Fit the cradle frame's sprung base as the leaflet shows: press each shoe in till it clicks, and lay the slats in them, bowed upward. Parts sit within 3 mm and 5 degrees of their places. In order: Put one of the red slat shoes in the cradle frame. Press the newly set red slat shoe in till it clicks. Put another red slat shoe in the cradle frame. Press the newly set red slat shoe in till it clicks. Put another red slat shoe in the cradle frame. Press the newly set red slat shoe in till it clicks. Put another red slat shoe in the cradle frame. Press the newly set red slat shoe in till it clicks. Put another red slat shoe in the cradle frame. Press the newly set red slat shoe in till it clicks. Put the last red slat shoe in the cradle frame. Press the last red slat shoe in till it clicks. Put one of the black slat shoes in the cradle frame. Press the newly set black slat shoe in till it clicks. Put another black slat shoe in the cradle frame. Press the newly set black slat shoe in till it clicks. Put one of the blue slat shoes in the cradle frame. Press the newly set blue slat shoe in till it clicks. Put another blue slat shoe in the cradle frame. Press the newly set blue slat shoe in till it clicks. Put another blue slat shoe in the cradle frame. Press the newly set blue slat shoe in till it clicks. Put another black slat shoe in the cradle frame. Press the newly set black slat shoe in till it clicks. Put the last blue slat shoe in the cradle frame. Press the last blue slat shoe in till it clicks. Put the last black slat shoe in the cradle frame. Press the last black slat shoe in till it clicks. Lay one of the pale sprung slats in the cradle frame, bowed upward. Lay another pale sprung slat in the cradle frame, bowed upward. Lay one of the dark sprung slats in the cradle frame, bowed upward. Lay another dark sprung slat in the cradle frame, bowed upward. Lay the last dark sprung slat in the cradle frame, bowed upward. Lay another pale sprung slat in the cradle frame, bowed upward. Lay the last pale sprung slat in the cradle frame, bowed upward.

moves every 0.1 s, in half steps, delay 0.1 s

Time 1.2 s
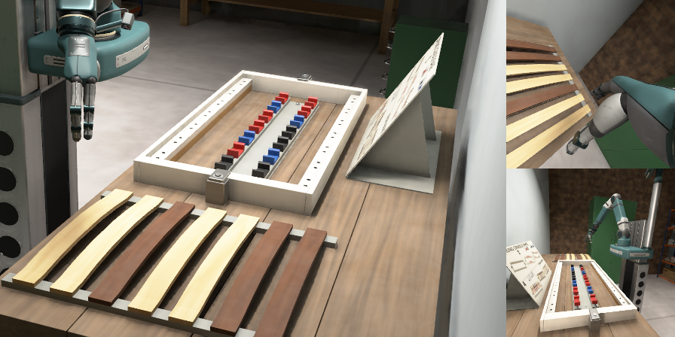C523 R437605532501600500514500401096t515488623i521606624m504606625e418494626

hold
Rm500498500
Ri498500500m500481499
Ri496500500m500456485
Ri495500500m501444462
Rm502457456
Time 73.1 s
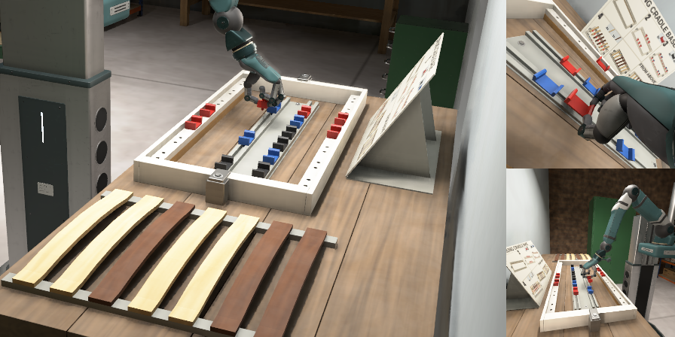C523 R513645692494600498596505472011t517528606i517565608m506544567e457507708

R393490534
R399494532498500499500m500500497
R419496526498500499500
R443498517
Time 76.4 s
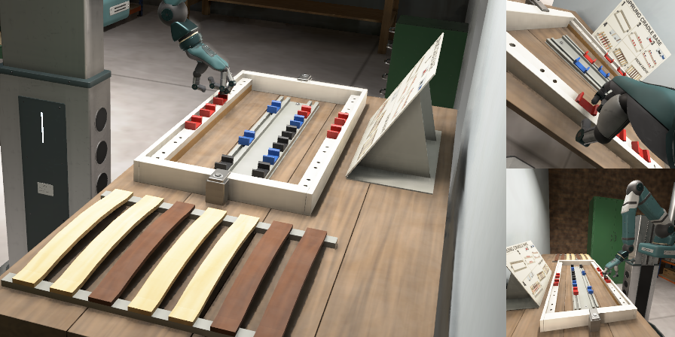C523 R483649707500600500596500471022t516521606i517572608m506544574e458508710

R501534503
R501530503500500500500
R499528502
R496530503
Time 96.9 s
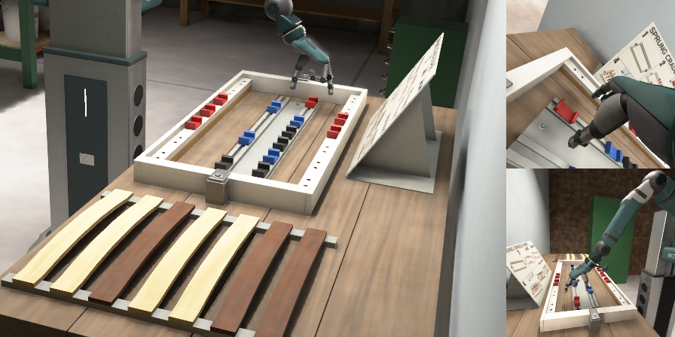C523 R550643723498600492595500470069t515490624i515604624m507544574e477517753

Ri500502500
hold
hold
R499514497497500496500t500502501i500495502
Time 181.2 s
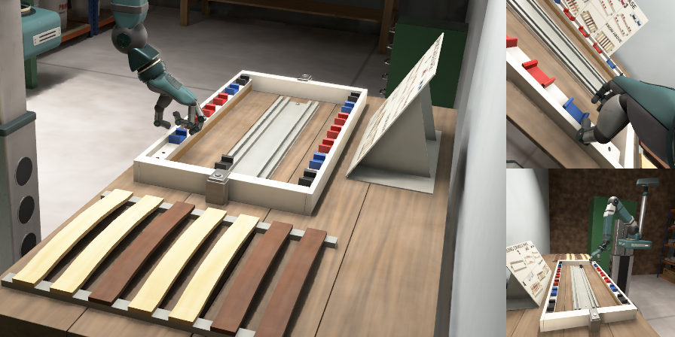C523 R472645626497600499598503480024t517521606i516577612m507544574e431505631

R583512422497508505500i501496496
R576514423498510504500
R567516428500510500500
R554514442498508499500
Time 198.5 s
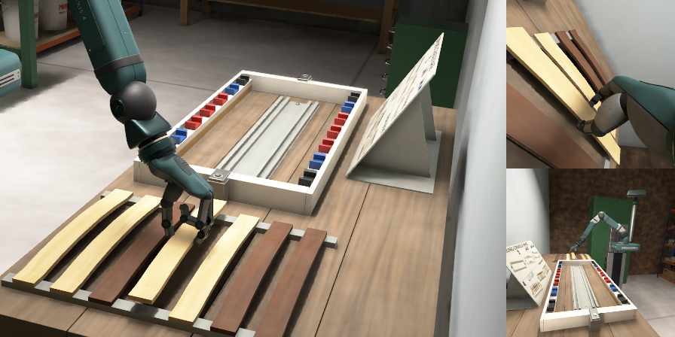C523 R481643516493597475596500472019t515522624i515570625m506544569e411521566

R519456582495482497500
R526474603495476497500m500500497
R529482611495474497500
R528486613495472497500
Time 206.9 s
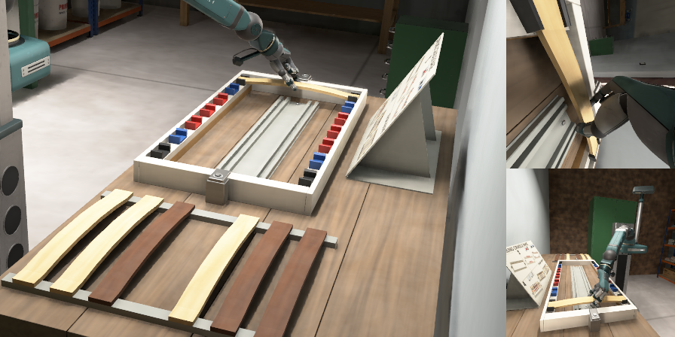C523 R540647743560578482529500596030t514516624i515577625m506544566e436567679

Rm500500506
Rm500499505
hold
Rm500500502
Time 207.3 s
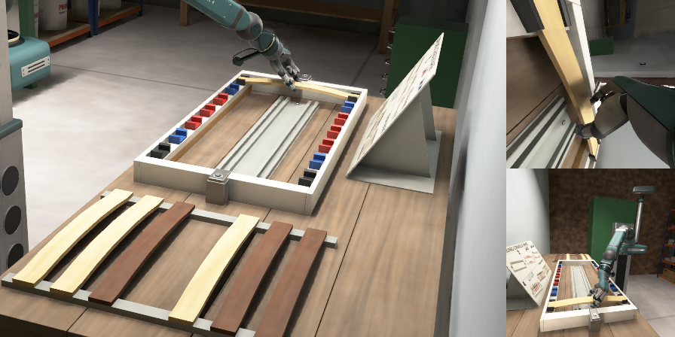C523 R541647743560578482529500596031t515515624i515578625m506543573e436567679

hold
R500496500t500499500i500501500
R500482500
R500464496
R494454471502504501500
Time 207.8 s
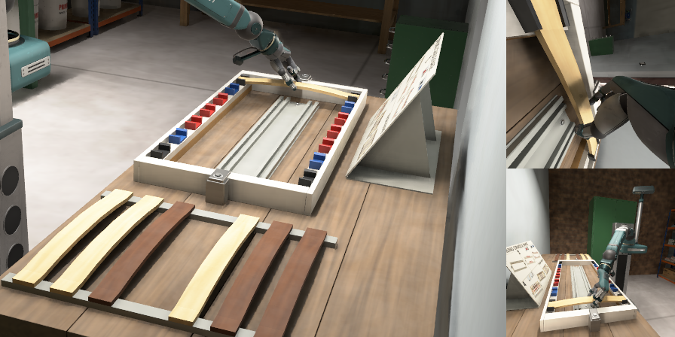C523 R541644743560578482529500596032t515515624i515579625m506544574e436564679

R491456440504510502500
R485472411505514503500
R481490396505518504500
R481500387506520505500
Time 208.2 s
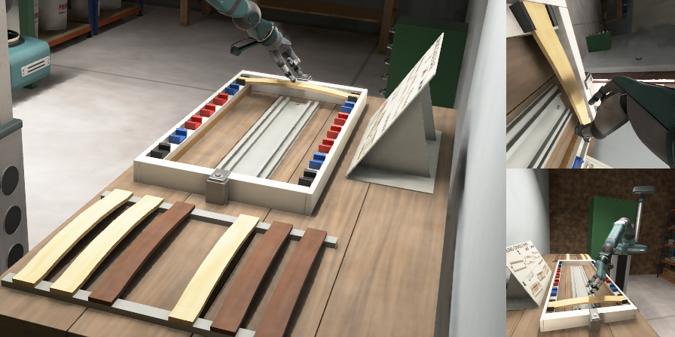C523 R538637729558579480536498593032t515514624i515579625m506544574e435546672

R481500385506520505500
R481500385505520504500
R484500384505520504500
R484502384505522504500
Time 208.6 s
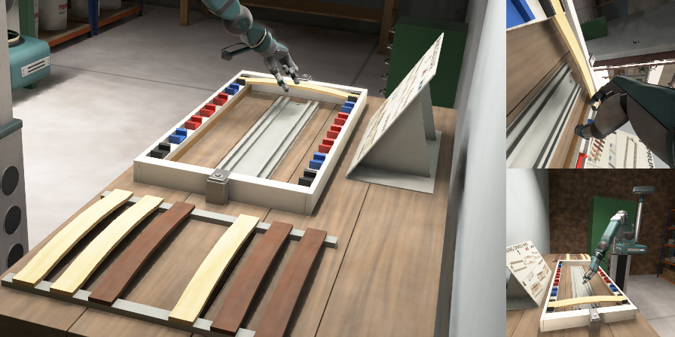C523 R534637706552582476549495587032t515514624i515579625m506544574e434535663

R482502383506522505500
R482500383506522505500
R482500383505524504500
R482500383505524504500
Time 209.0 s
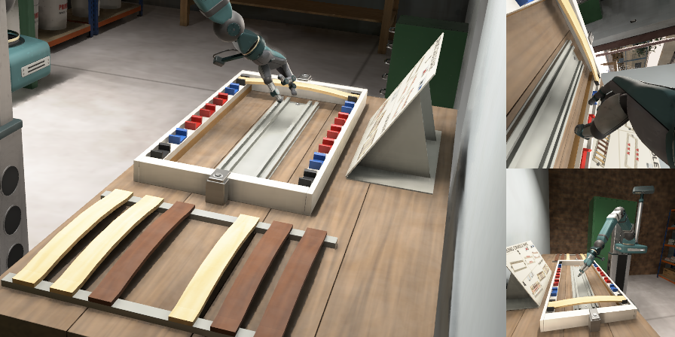C523 R530637683546584472562492578032t515514624i515579625m506544574e433528653

R482500383505524504500
R482500383506524505500
R482500383506526505500
R482502383505526504500
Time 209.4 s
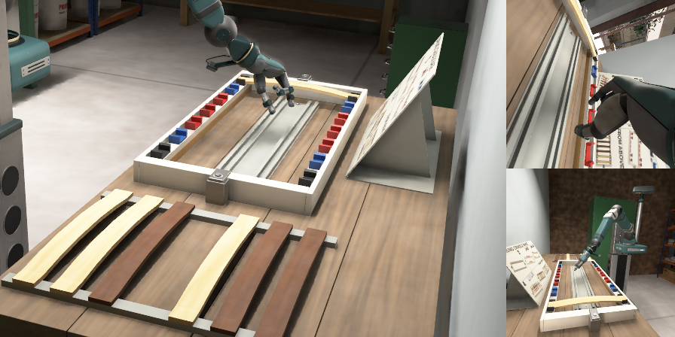C523 R526638660538587468575492566032t515514624i515579625m506544574e432523644

R482500383505526504500
R480500382505526504500
R480498382505526504500
R481500381505528504500
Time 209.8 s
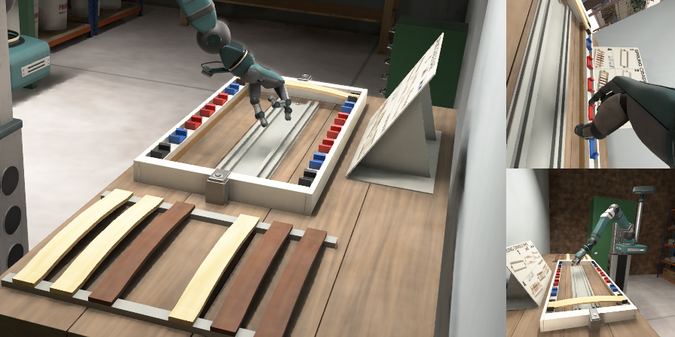C523 R521638637529589466586491551032t515514624i515579625m506544574e431520634

R481502381507528503500
R480502382505528503500
R480500382505526504500
R480498382505528504500
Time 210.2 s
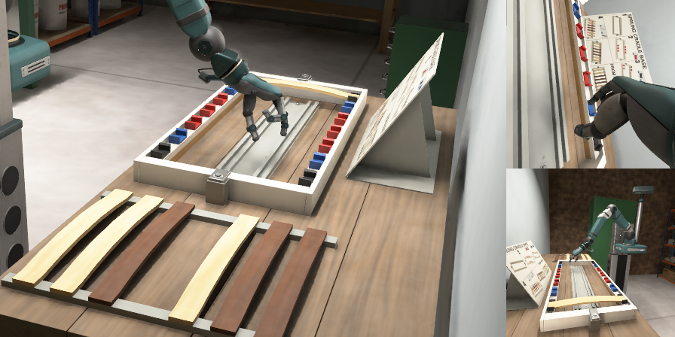C523 R517638613520591465594492533032t515514624i515579625m506544574e430519624

R482498383505528503500
R480500382505528503500
R480500380505528504500
R480500380505526504500
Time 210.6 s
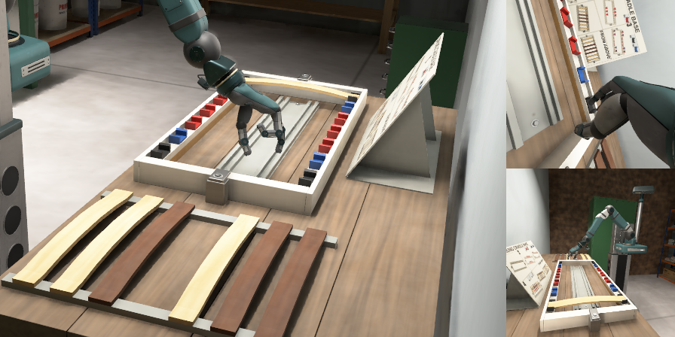C523 R513638590511593466599493513032t515514624i515579625m506544574e428520614

R480500382505526504500
R480502384505526503500
R478506383505526503500
R478514383505526503500
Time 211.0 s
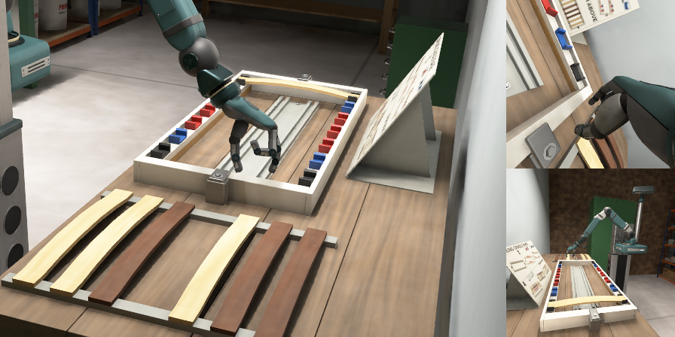C523 R510639567503595469600495494032t515514624i515579625m506544574e426523603

R479524386505524504500
R480528389505522504500
R481528396505520503500
R484522417504516502500
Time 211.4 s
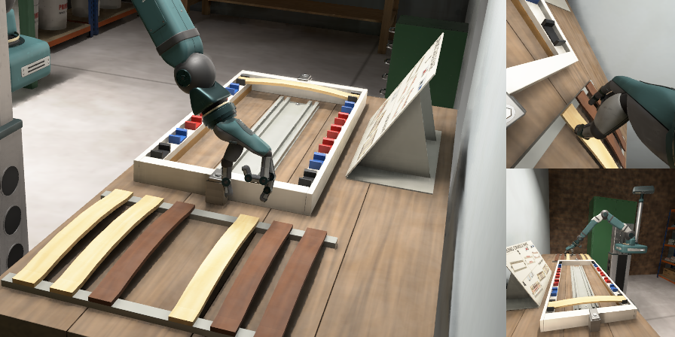C523 R506644544495596474598499478032t515514624i515579625m506544574e427530593

R489514444502510501500
R494506471
R496502489500502500500
hold
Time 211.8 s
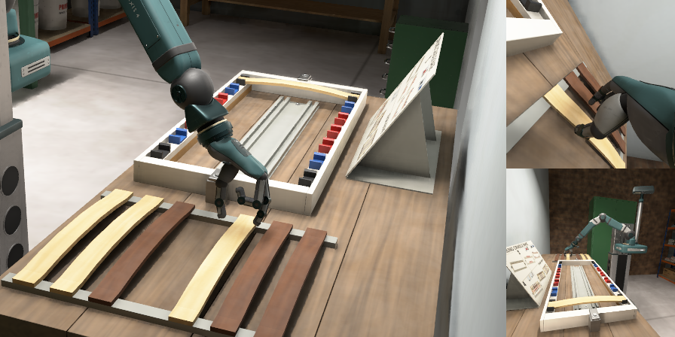C523 R504646534493597475596500472032t515514624i515579625m506544574e427534589

R498500499
B499500500
B491500500
B476500500
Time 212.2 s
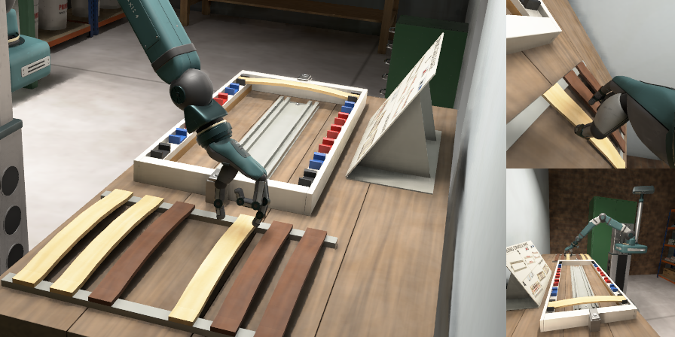C523 R503646534492597476596500471032t515514624i515579625m506544574e426534588

B460500500
B451500500
B451500500
B461500500
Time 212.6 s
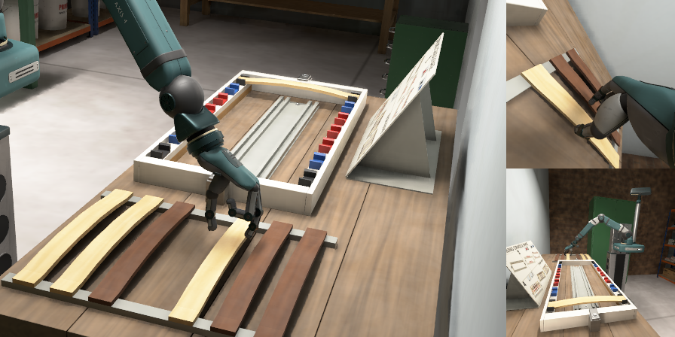C523 R499646518492597476596500471032t515514624i515579625m506544574e421534571

B477500500
hold
hold
hold
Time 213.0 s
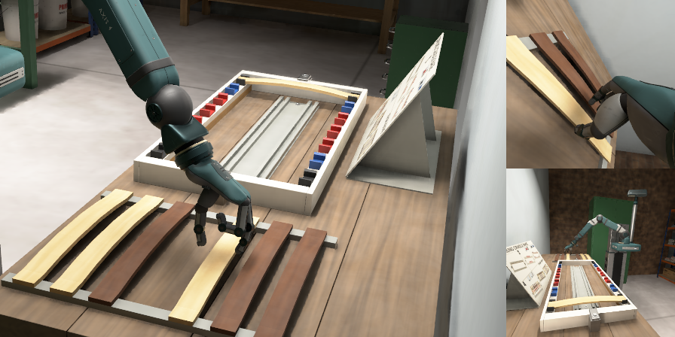C523 R497646510492597476596500471032t515514624i515579625m506544574e420534565

hold
hold
hold
R499512502
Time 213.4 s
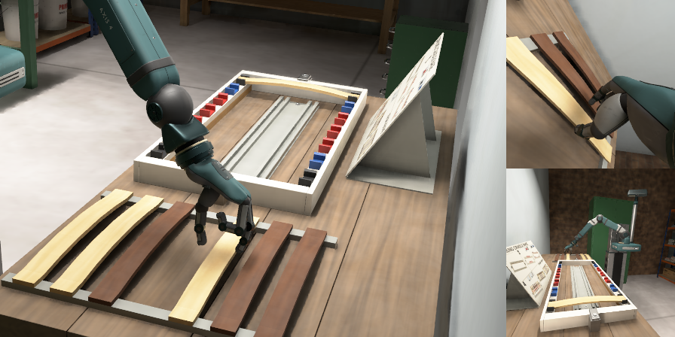C523 R497646510492597476596500471032t515514624i515579625m506544574e420534565

R499524502
R499530502
R502526501t500505500i500495500
R500518500
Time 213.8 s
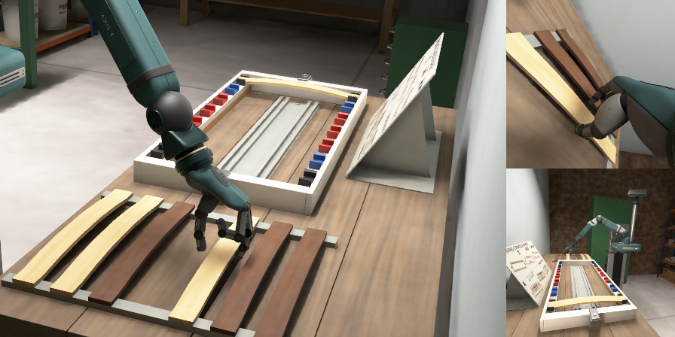C523 R497651511492597476596500471032t515514624i515579625m506544574e421537564

R500510500t500505500i500495500
Rt500504500i500495500
Rt500504500i500495500
Rt500504500i500495500
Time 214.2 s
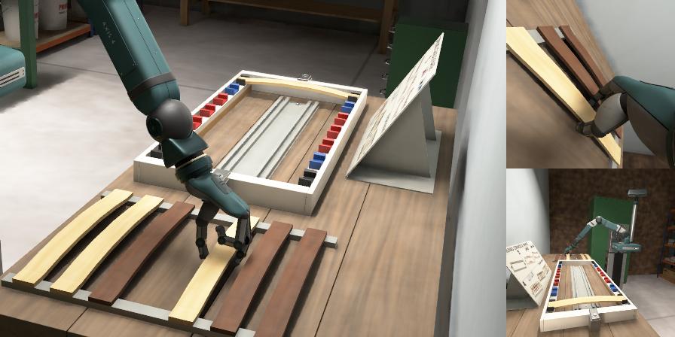C523 R497653511492597476596500471023t515520624i515573625m506544574e421538564

Rt500501500i500495500
Rt500505499i500495499
Rt501511498i502489498m500500497
R500496500t501516496i502485496
R500480500m500500497
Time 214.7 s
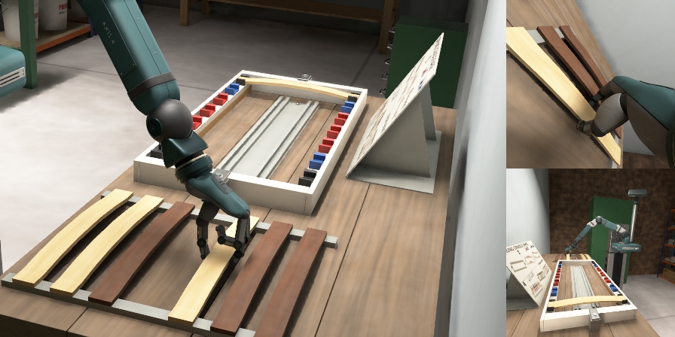C523 R497653511492597476596500471020t515522624i516570626m506544572e421538564

R499460502t501517497i502484496m500500497
R501434507m500500497
R504420520500496500500m500500497
R510434553496490498500t501516496m500500497
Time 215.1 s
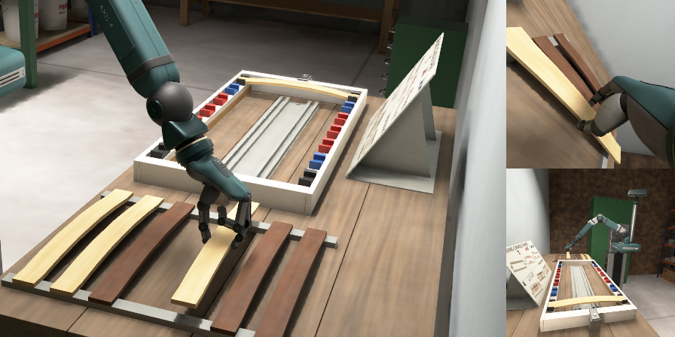C523 R497641512493597475596500472019t515523625i516570625m506544568e418530567

R515458589495482497500
R518476611495478497500i501484496m500500497
R520482616495476497500
R521486619495474497500m500500497
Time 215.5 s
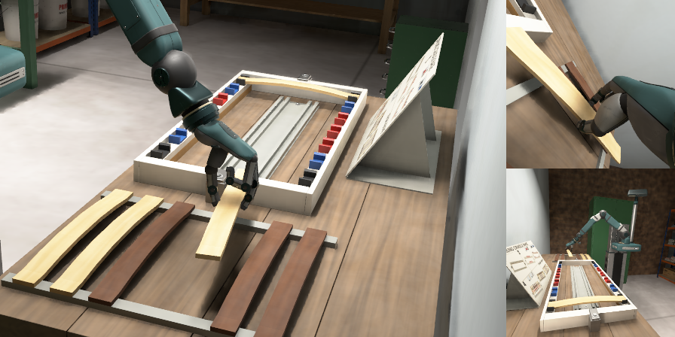C523 R500635532499596471599497486019t515523624i515570625m506544565e417521577

R522486621495474497500
R521486619495474497500
R521486619495474497500m500501499
R521486619495472497500
